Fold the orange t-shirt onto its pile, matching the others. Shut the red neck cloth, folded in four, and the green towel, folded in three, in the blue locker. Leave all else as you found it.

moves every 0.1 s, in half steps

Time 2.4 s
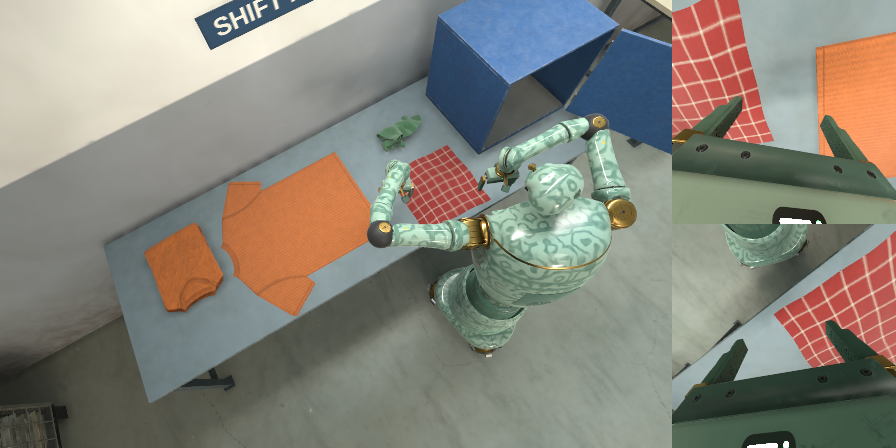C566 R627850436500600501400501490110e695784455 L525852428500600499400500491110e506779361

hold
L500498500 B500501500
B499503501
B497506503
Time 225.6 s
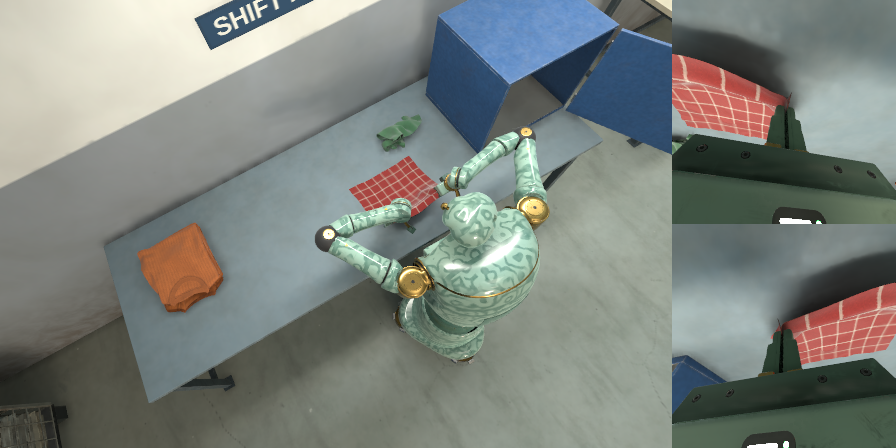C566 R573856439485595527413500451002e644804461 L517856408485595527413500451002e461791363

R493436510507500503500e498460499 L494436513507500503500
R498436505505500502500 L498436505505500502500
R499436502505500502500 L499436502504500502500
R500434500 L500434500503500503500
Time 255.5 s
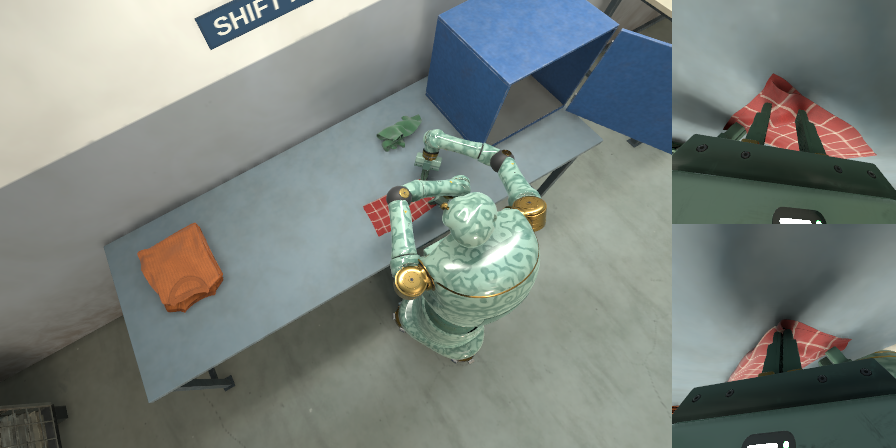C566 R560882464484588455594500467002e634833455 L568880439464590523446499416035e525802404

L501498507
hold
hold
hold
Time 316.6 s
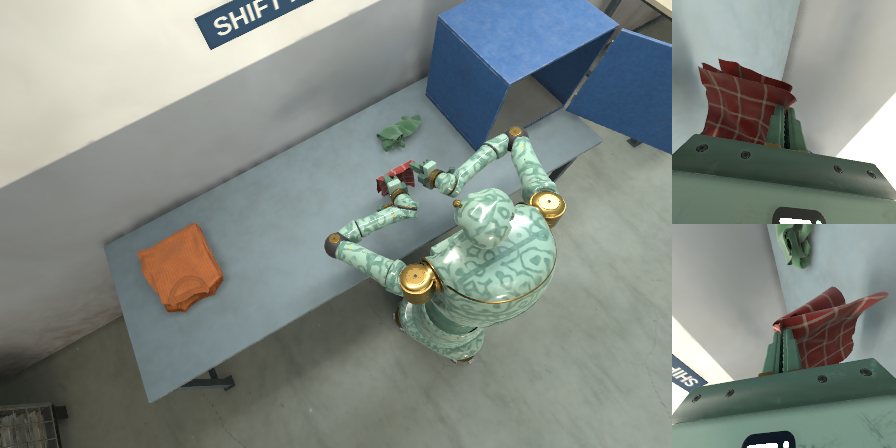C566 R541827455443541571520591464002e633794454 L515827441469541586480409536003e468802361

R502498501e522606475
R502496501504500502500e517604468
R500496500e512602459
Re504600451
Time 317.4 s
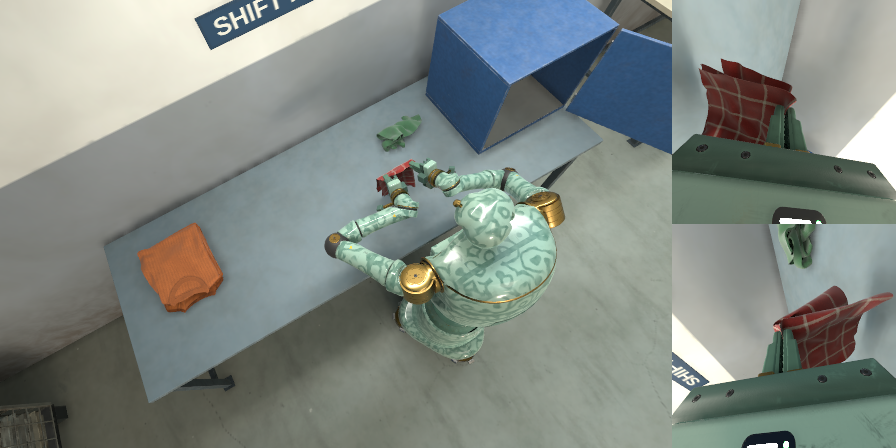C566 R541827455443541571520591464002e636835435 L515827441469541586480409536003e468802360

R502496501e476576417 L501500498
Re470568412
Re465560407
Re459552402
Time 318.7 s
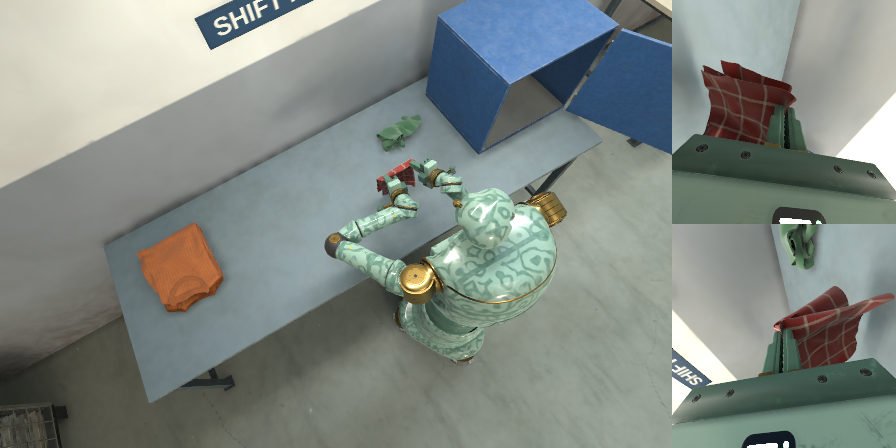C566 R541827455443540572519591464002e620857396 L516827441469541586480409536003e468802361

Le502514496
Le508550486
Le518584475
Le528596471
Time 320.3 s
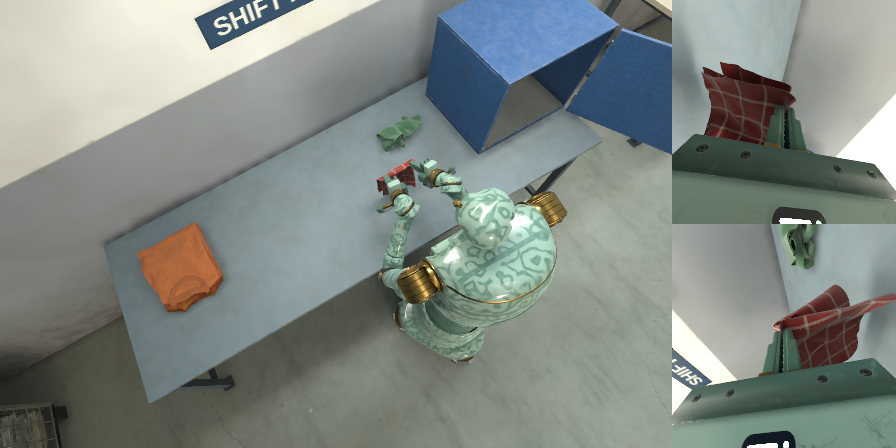C566 R542827455443540572519591464002e620857396 L515827441469541586479409536003e517855345

L500500500
hold
hold
hold
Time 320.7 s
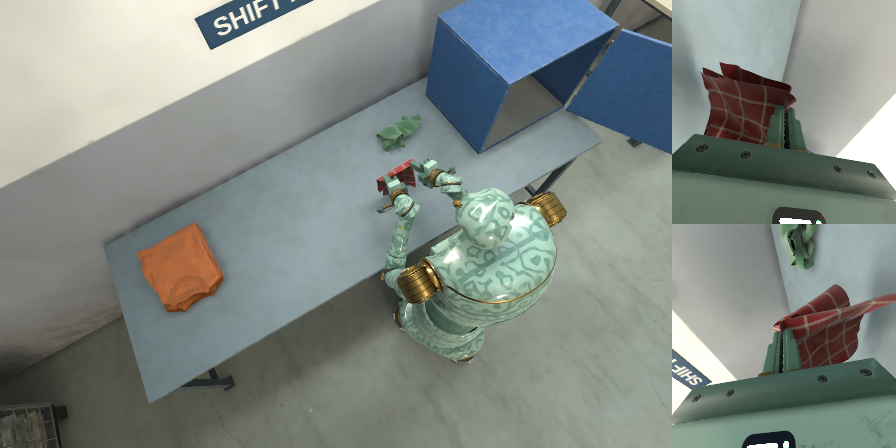C566 R541827455443540572519591464002e620857396 L515827441469541586480409536003e518856345

hold
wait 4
B499497500
B497491500
B494483501
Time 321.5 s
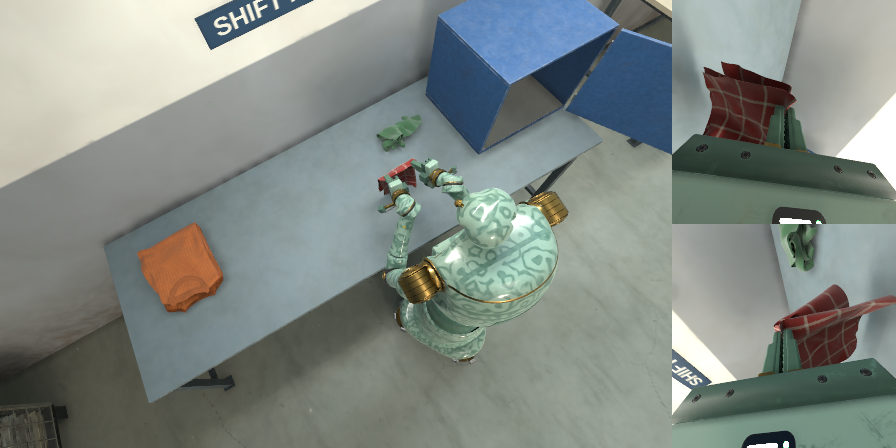C566 R544827456443540572520591464002e621857396 L518827442469541586479409536003e519856345

R504498500502500501500 B491476501
R504498500 B488470501
B486464501
B485459502
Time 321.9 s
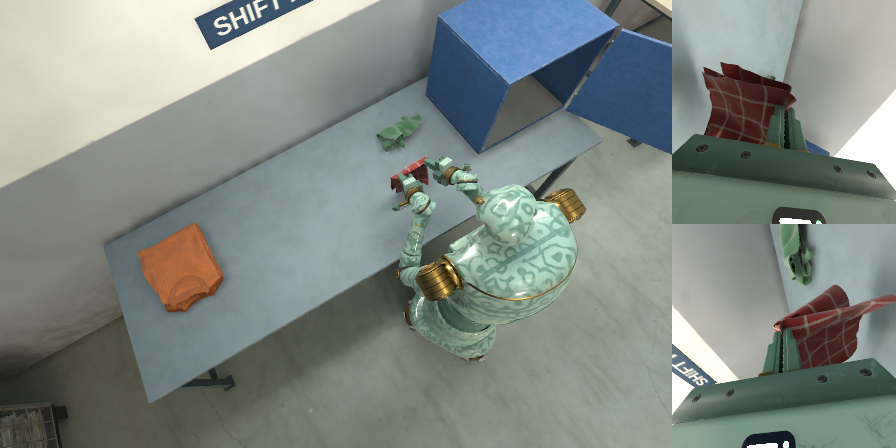C566 R556827457443540572520592465002e635857398 L530827443469541586479409536003e533856346

B483455502
B482453502
B482452502
B482452502
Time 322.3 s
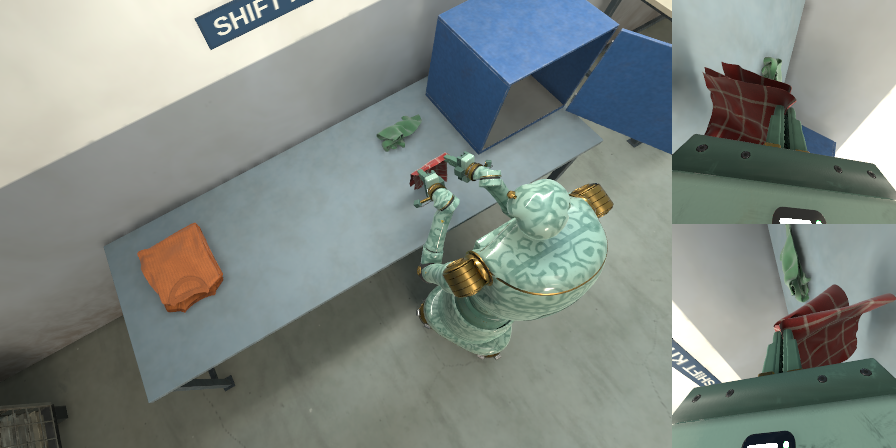C566 R579827460442540571520592465002e655857401 L553827446468541586479409536003e553856349

B483453501
B484456501
B485461502
B487467502
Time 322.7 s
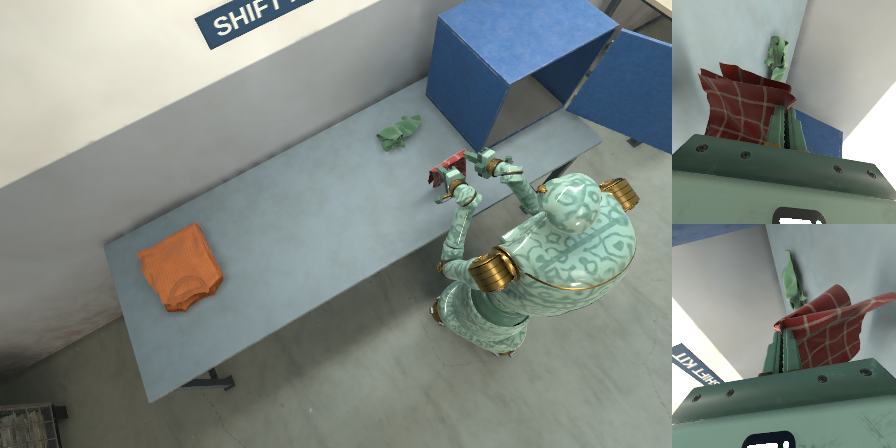C566 R596827463442540571520592465002e675857405 L570827448468541585479409536003e573856351

B490472501
B492479500
B495487500
B498494500
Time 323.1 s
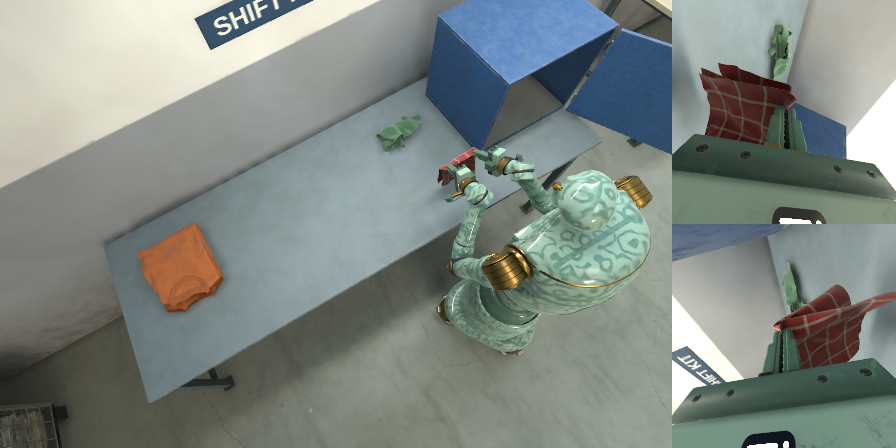C566 R606827464442540571520592465002e685857406 L580827450468541585479409535003e583856353

B500495500
B500490500
B500482501
B500474501
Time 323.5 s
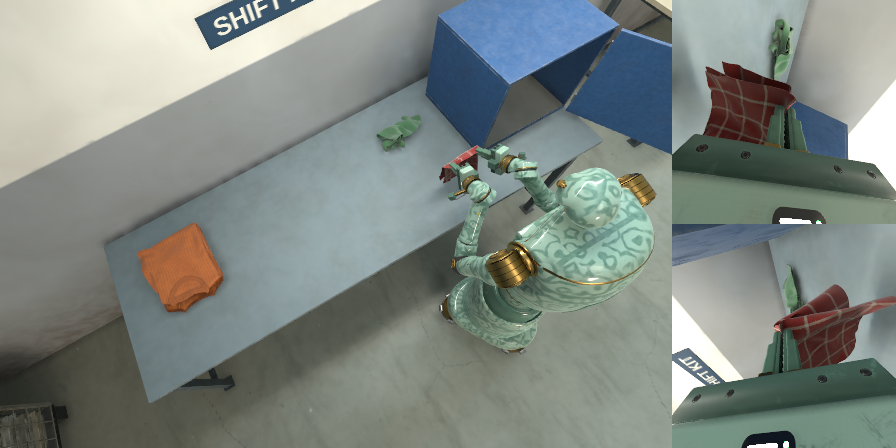C566 R610827467442540571520592465002e688857408 L584827452468541585479409535003e587856355

B500467501
B500461501
B500454501
B500449501
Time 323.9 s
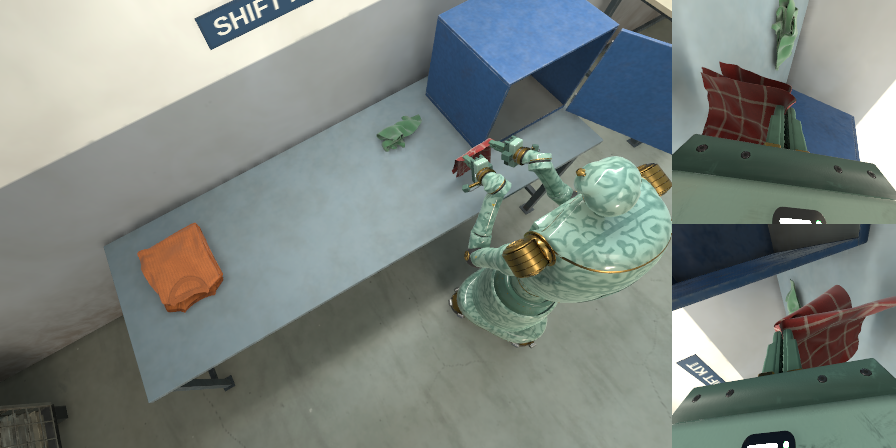C566 R623827474442540571520592465002e703857416 L597827459467541585479409535003e601856363

B500445501
B500443501
B500440501
B500440501
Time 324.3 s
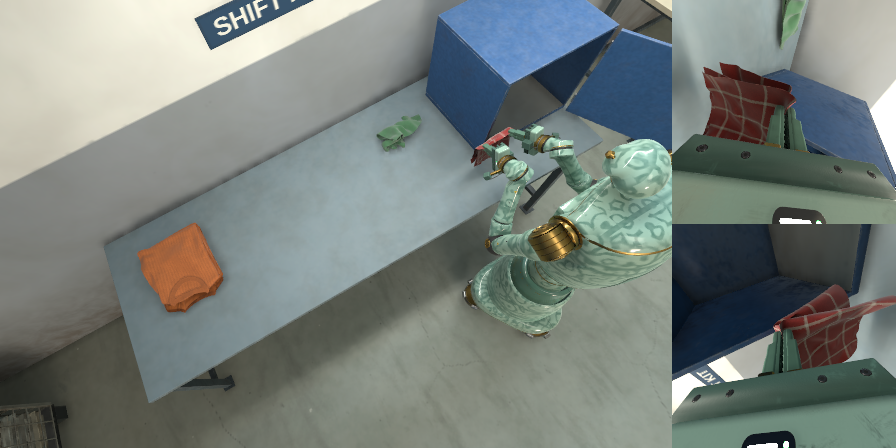C566 R647827487441540571520592465002e724857428 L621827473467541585479409535003e623856375

B500439501
B500440501
B500443501
B500447501
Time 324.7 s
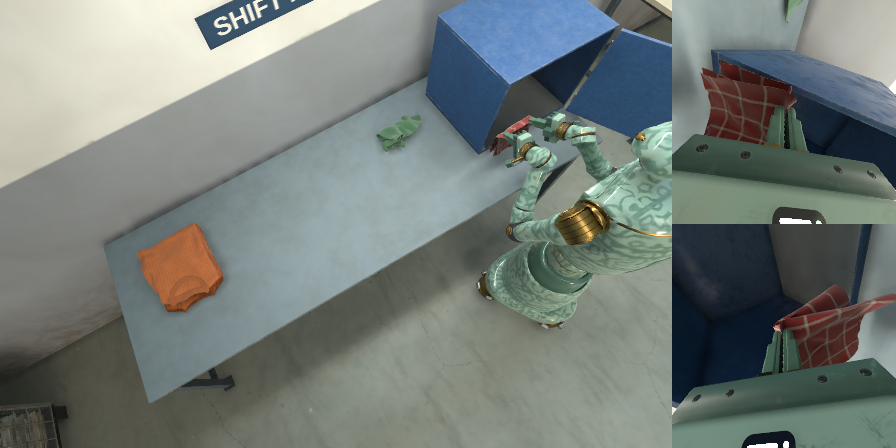C566 R668827500441540570520592465002e746857441 L643827485467541585479409535003e645856387

B500451501
B500456501
B500462501
B500468500
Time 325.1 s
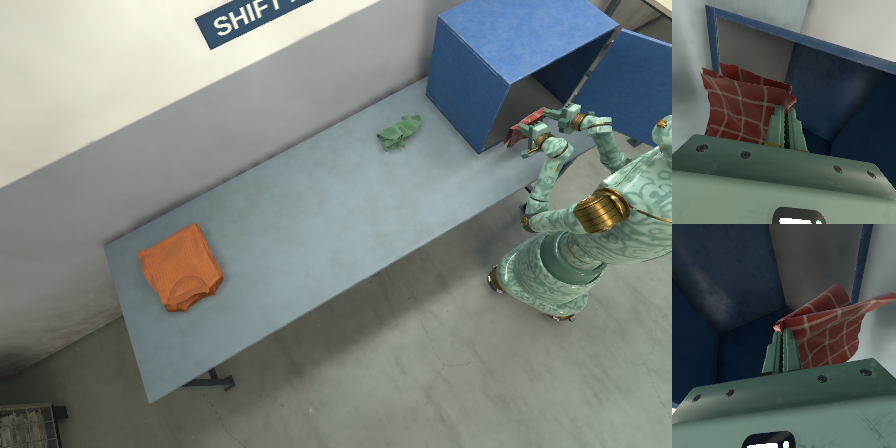C566 R683827509441540570520592465002e762857451 L658827494466541585479409535003e661856396

B500475500
B500483500
B500492500
hold
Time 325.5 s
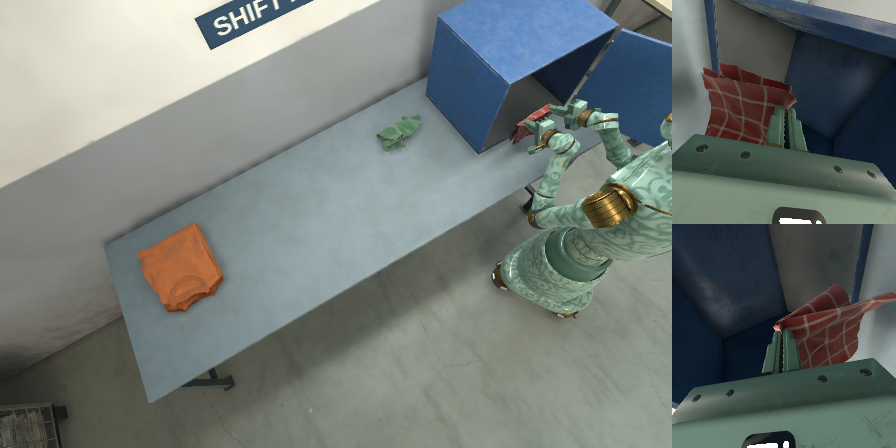C566 R689827512441540570520592465002e769857455 L663827497466541585479409535003e668856400

hold
hold
hold
hold
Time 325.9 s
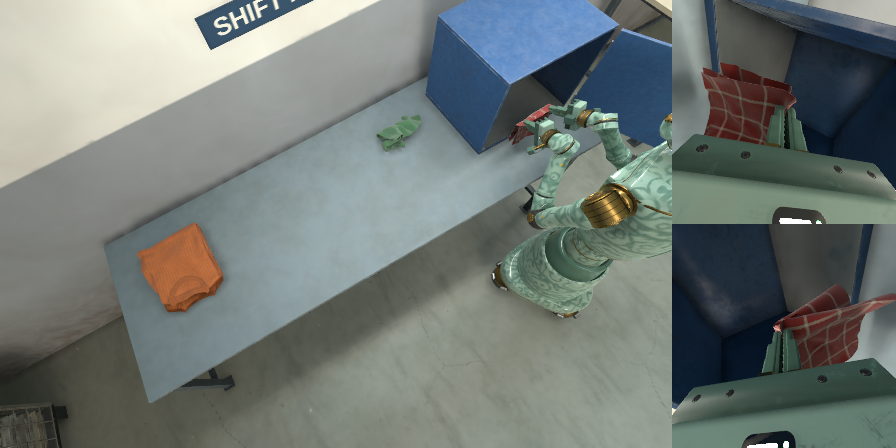C566 R689827512441540570520592465002e769857455 L663827497467541585479409535003e668856400

hold
hold
hold
hold
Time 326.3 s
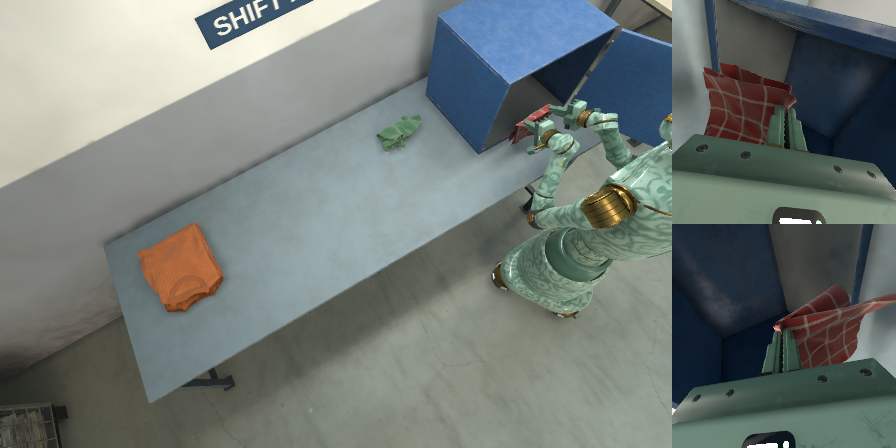C566 R688827512441540570520592465002e769857455 L663827497467541585479409535003e668856400

hold
hold
hold
B501499500
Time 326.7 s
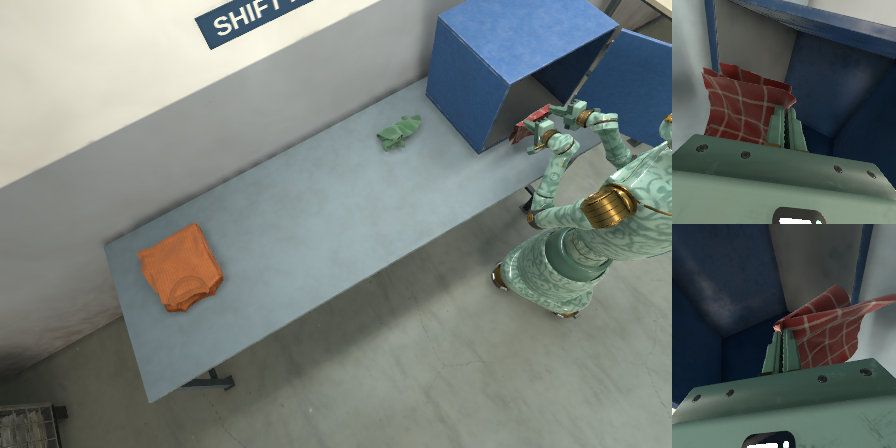C566 R688827512441540570520592465002e769857455 L663827497467541585479409535003e668856400

B504499500
B509498499
B513497499
B517496499
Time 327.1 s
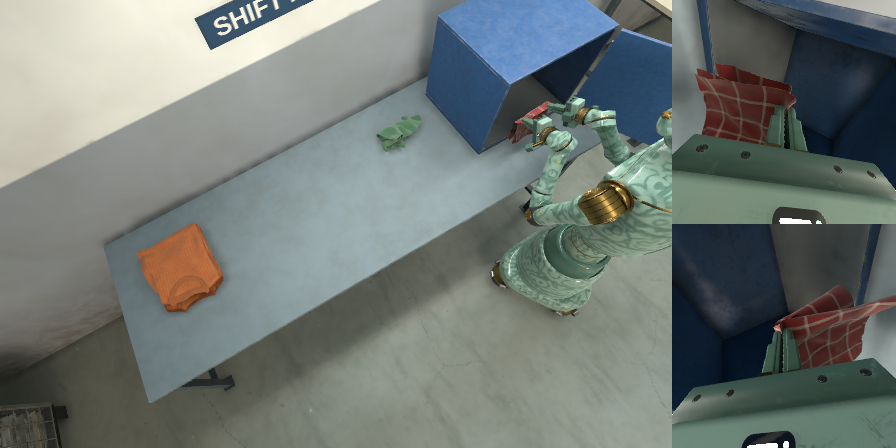C566 R687827516441540570520592465002e768857458 L662827501467541585479409535003e667856403

B522494498
B525493497
B527493497
B529493498
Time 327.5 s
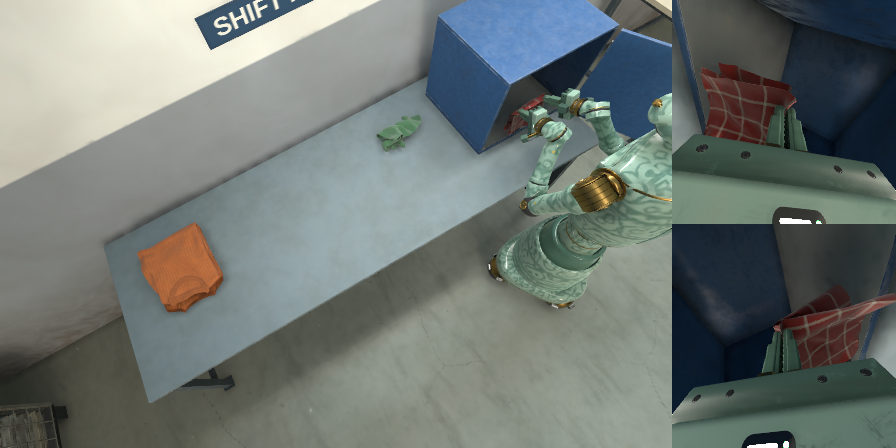C566 R686827526442540571520592465002e765857468 L660827511467541585479409535003e664856414

B529493498
B529493497
B528493497
B527494498
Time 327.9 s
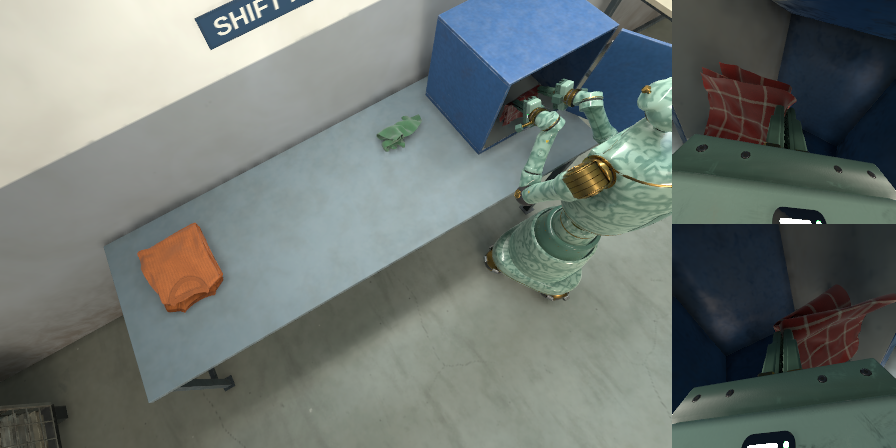C566 R683827540442540571520592465002e763857480 L657827525468541586479409536003e661856427

B524495498
B519495498
B515496499
B511497499
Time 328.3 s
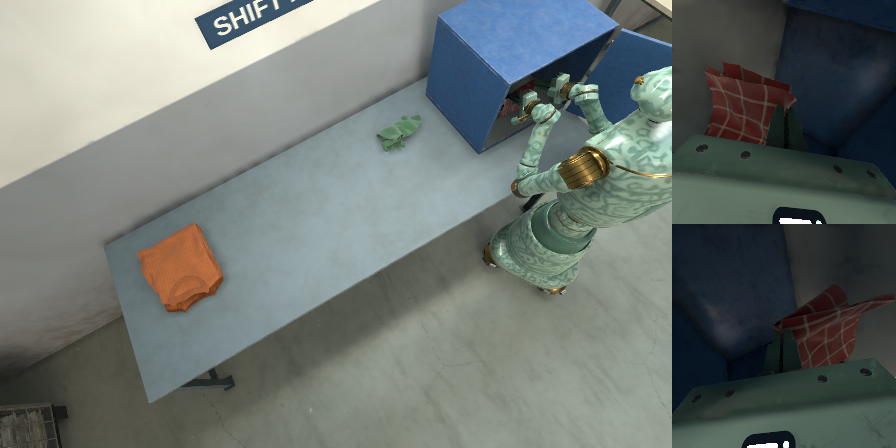C566 R681827547442540571520592465002e760857488 L656827533468541586479409536003e658856436

B506498499
hold
hold
hold
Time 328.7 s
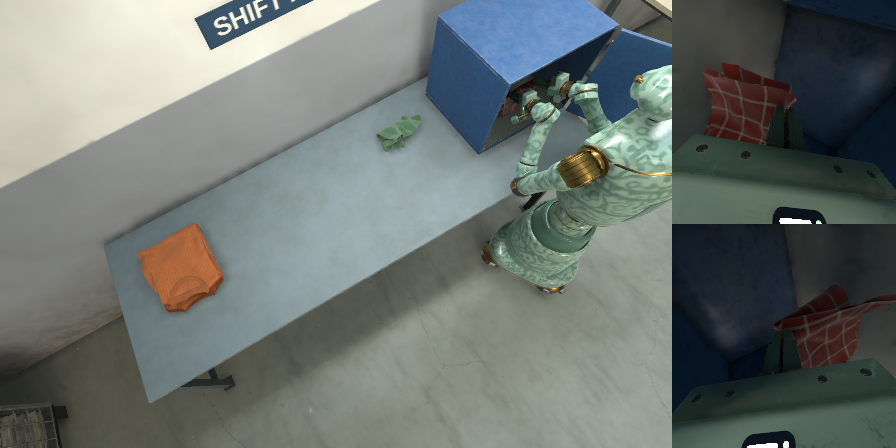C566 R681827548443540572520592465002e760857490 L655827534469541586479409536003e658856438

hold
hold
hold
hold
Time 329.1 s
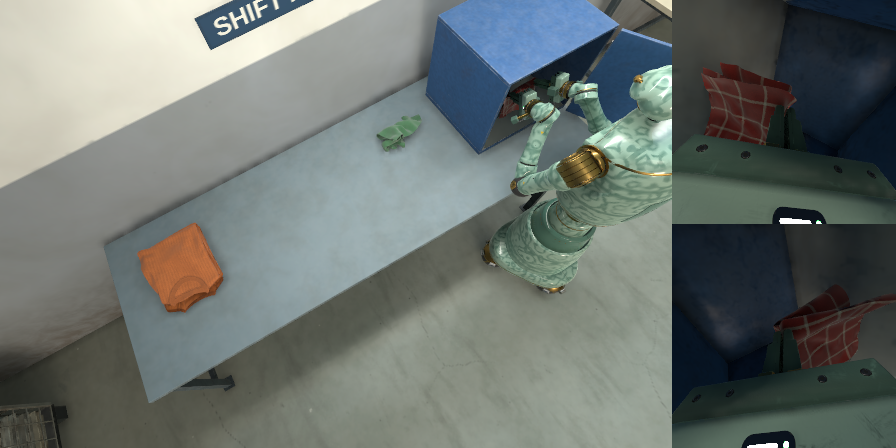C566 R681827549443540572520592465002e760857490 L655827534469541586479409536003e658856438

hold
hold
hold
hold
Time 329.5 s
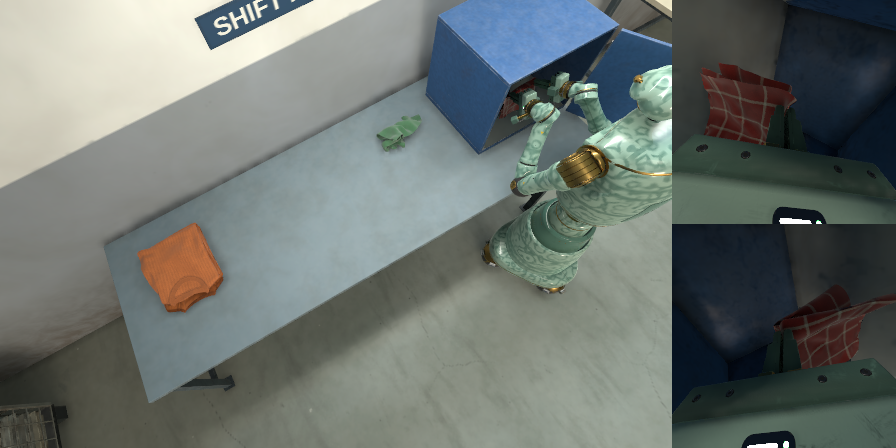C566 R681827549443540572520592465002e760857490 L655827534469541586479409536003e658856438

hold
hold
hold
hold
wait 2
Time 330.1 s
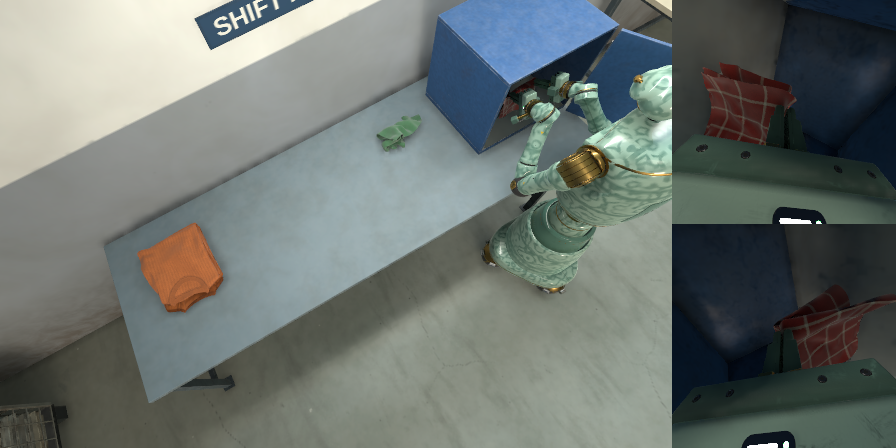C566 R681827549443540572520592465002e760857490 L655827534469541586479409536003e658856437

R498500510502500501500 L498500510502500501500
R496500524505502502500 L494500524505500504500
R491502544509502504500 L490502542508498506500
R487502558511502505500 L487504558512498508500
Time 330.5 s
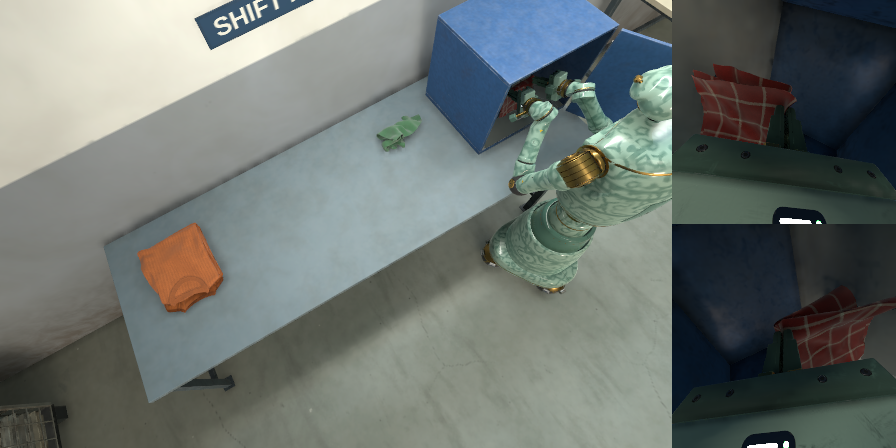C566 R680828554443536573518593468002e762856493 L654828539467537587481407533003e656855439

R485504568513504506500 L481502566514498508500
R480504572515504507500 L477502571514498508500
R474502572515504507500 L472504571512498508500
R472502571511504505500 L470504570510498507500
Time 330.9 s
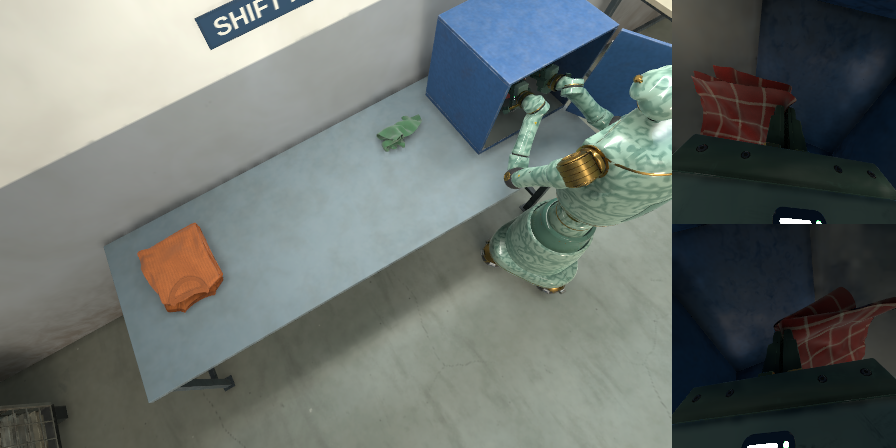C566 R676829567443528577514596475002e763853503 L650828552464528589486404525003e651851446

R470504570509504504500 L469504567511496505500
R470504570509502504500 L468504567509496504500
R470504566509502504500 L468504565506498505500
R474504558507502503500 L470502557506498505500
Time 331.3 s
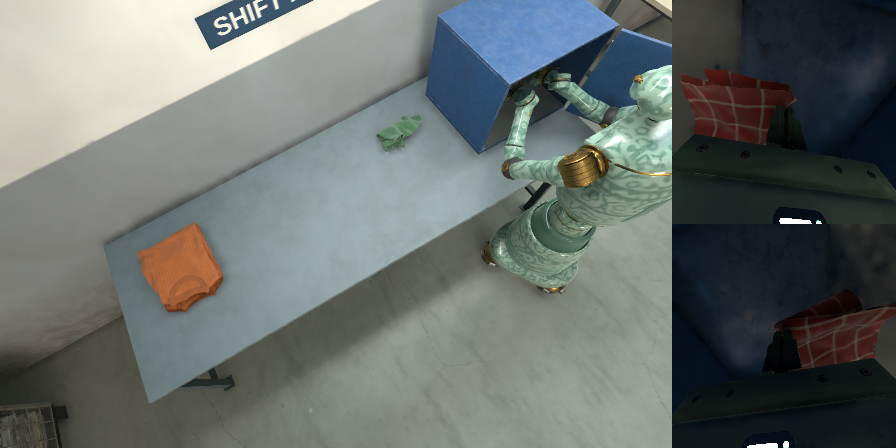C566 R669830584444520581510598482002e759848511 L643830569461520590490402518003e648845454

R478502543505502502500 L476502539505498502500
R488500527504502502500 L484500526504498502500
R494500513 L492500512
hold
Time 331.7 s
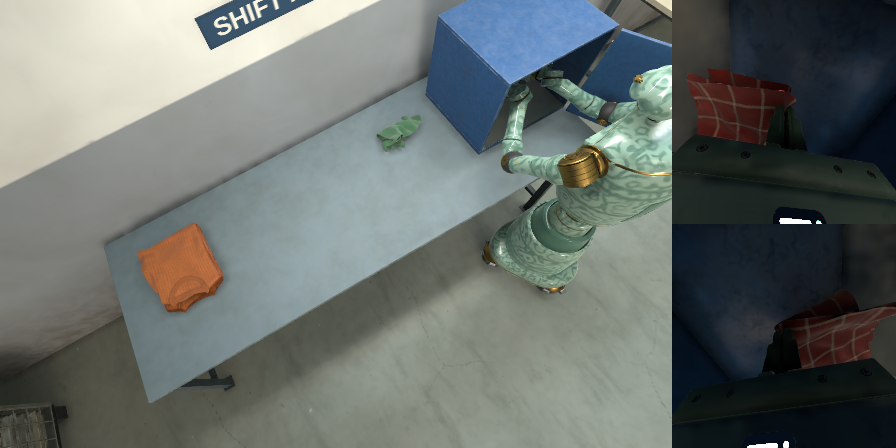C566 R665830590445517582509598485002e756844514 L639830576459517590492402515003e648842458

hold
L499498497
hold
hold
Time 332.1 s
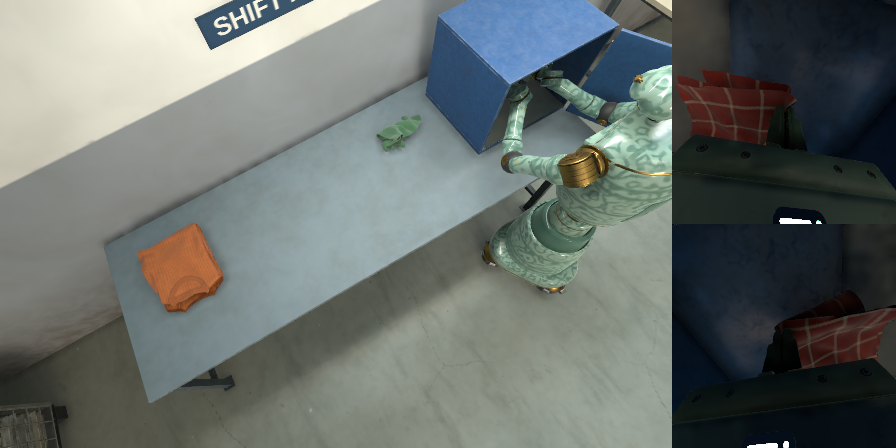C566 R665830590445517582509598485002e756844514 L639830576459517590492402515003e648842458

hold
hold
hold
hold
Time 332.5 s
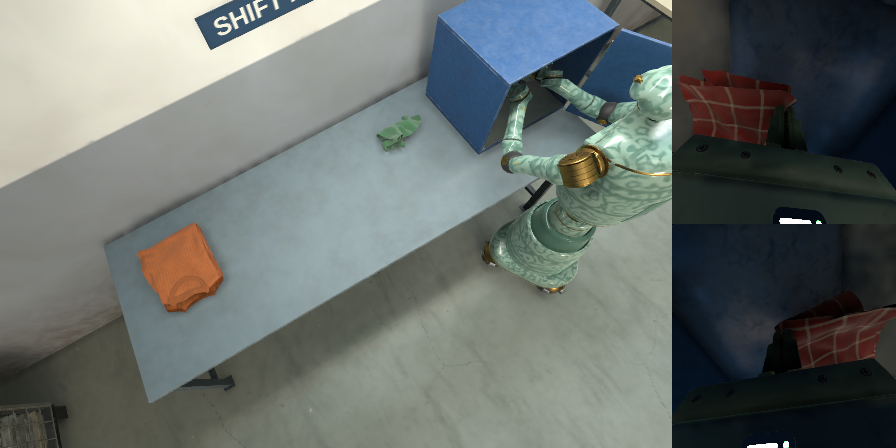C566 R665830590445517582509598485002e756844514 L639830576459517590492402515003e648842458

hold
hold
hold
hold
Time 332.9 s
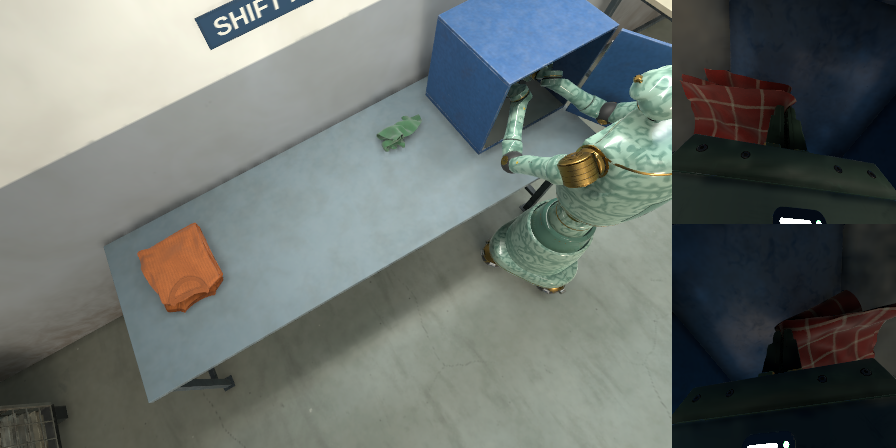C566 R665830590445517582509598485002e756844514 L639830576459517590492402515003e648842458

hold
hold
hold
hold
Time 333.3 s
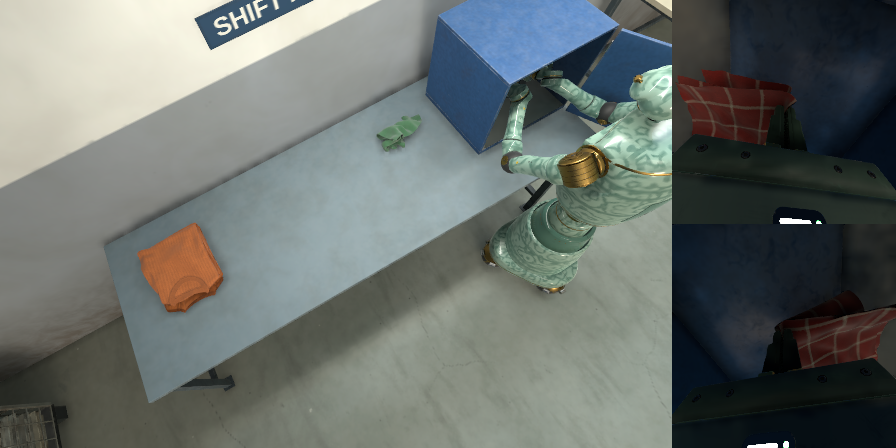C566 R665830590445517582509598485002e756844514 L639830576459517590492402515003e648842458

hold
hold
hold
hold
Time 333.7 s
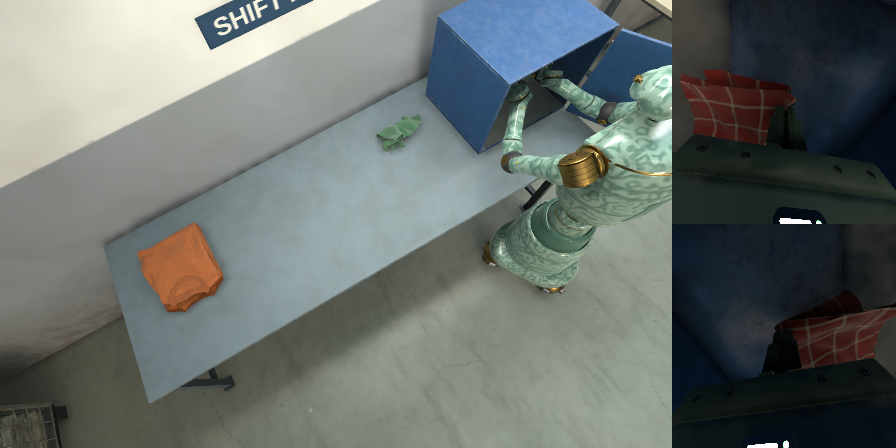C566 R665830590445517582509598485002e756844514 L639830576459517590492402515003e648842458

hold
hold
hold
R497498507 L494498508
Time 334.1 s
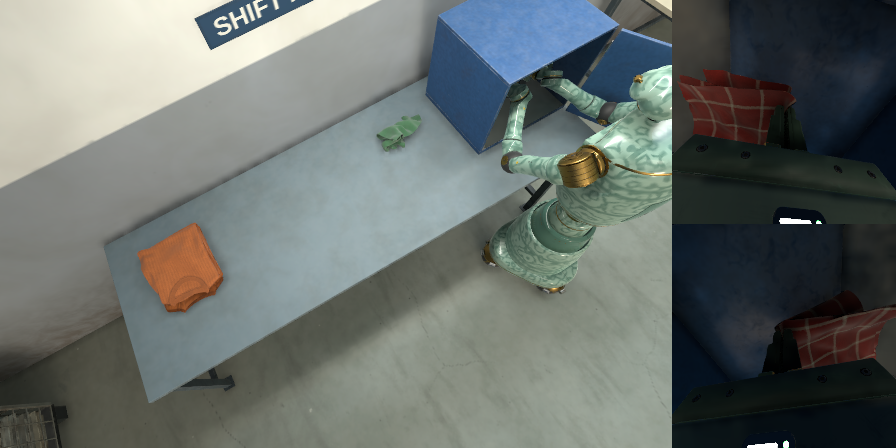C566 R665830590445517582509598485002e756844514 L639830576459517590492402515003e648842458

R492498518 L490498517
R483498532 L482500531
R478500543 L475502541
R473502549502502501500 L470504548
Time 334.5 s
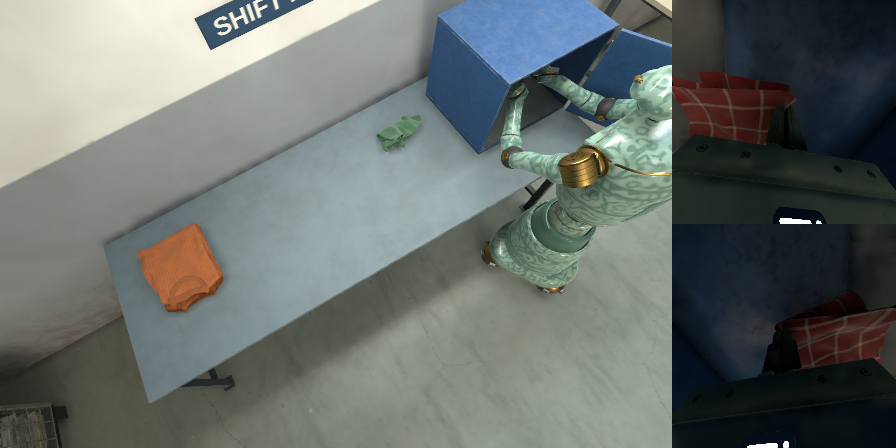C566 R662830597445517582509598485002e753840517 L636830582459517590492401515003e647837463

R472504553 L470506552
R473508554 L470508552
R473510554499500502500 L470510552
R477518547497500501500 L474518543501498498500
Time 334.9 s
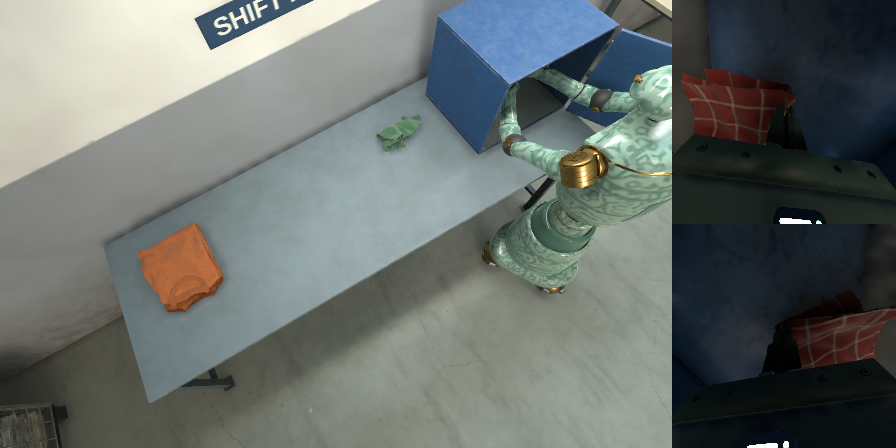C566 R656832607446516582508599486002e745832522 L630832592459517590492401515003e648828472

R483528532496500498500 L482530529499498497500
R502540501494500495500 L498542499493500497500
R519546473488500492500 L514546469485500493500
R527544455482500492500 L524544452483500490500
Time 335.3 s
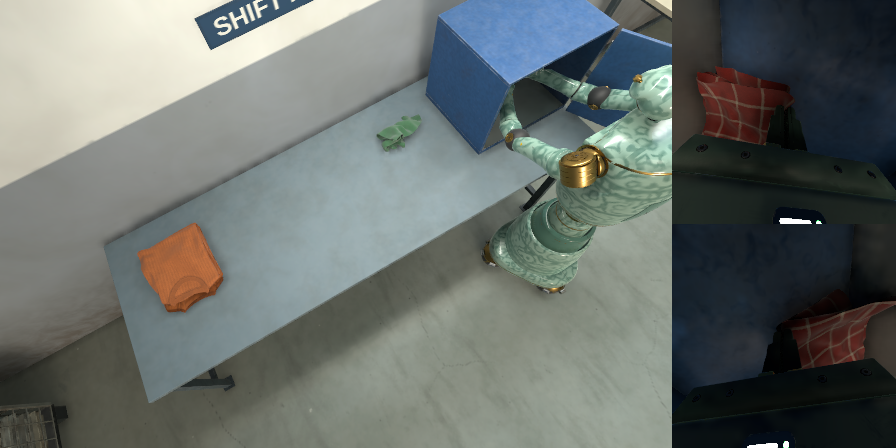C566 R655840609446522581511597480002e743831522 L629840595460523589489403520003e650827473

R529538450479500488500 L528540447479502488500e484538462
R529540450475498487500 L528540449475502487500e484532467
R527542451475498487500 L527542451475502487500e494528473
R526546452475500487500 L526546452475500487500
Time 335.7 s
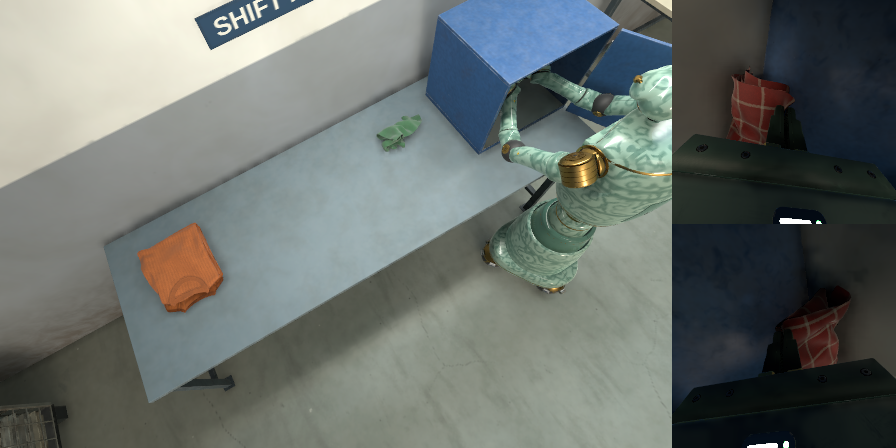C566 R661849598448540575519591464002e750838519 L635849584464540584480409535003e647835466

R525546454475500487500 L525548454475500487500
R524552456475500487500 L525552454475502487500
R523552458475498487500 L522552455475502487500
R523552458474498488500 L522552457476500485500
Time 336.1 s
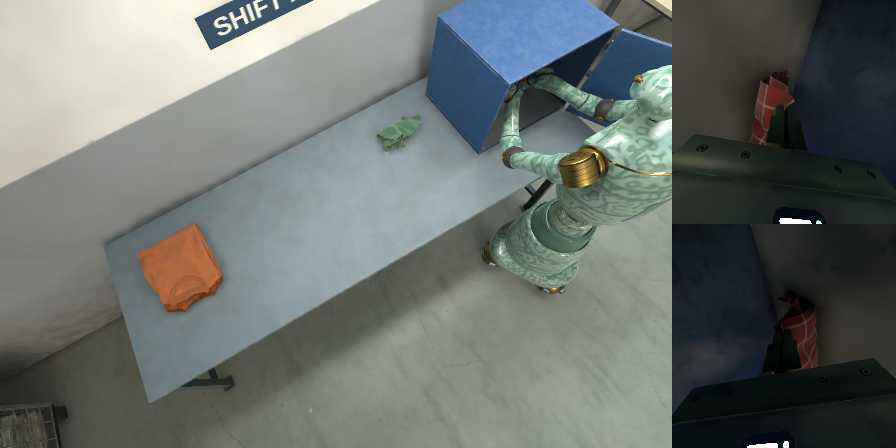C566 R666860589452558566528582449002e753842515 L640860575470558576472418551003e649839462

R523550460476498489500 L523550458478500486500
R522550462478500490500 L522548462479502488500
R517546466480500491500 L520546465481502489500
R513534475486500492500 L514534473486500492500
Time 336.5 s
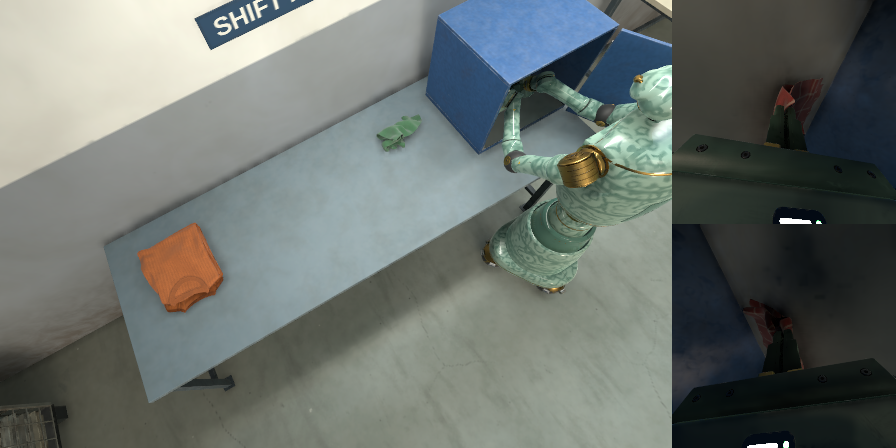C566 R670869582455569557533572438002e754845511 L644869568476570568466429561003e651842459

R510522483490498493500 L510524483490500493500
R504512491 L504512491
R502504496
hold
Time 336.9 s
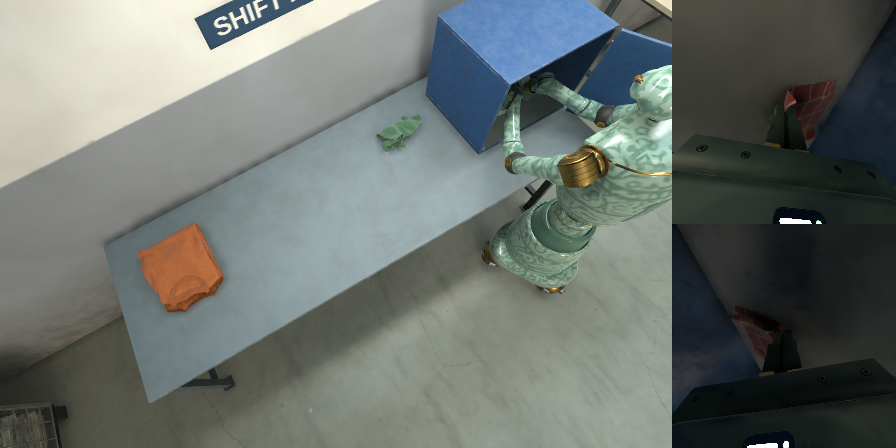C566 R671874579458574552536566435002e754846511 L645874564479574563463434565003e652843458

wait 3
L500498500
hold
hold
R503500499500500500510 L500500500500500500496
R503500499500500500507 L501502498500500500506
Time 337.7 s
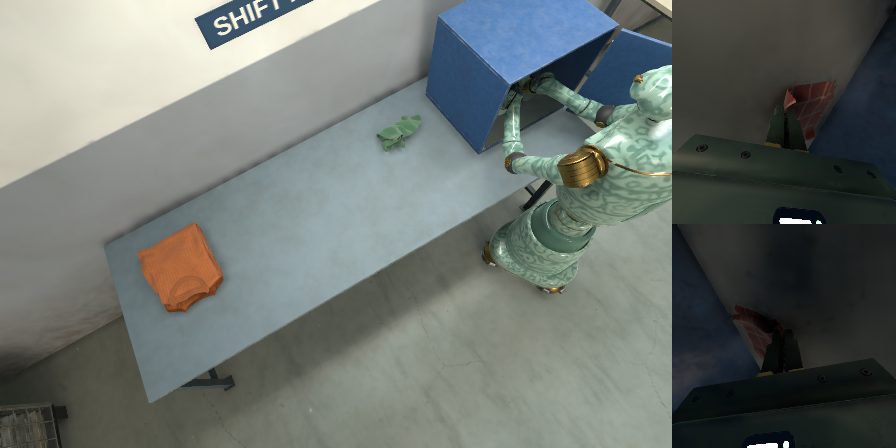C566 R671874579458574552536566435004e754846511 L645874565478574563463434565003e652843458

R503502497498502499500 L504502495
R503502497498502499506 L504502495498502499509
R502500495 L502500495
R505498494500500500505 L504502491498500499507
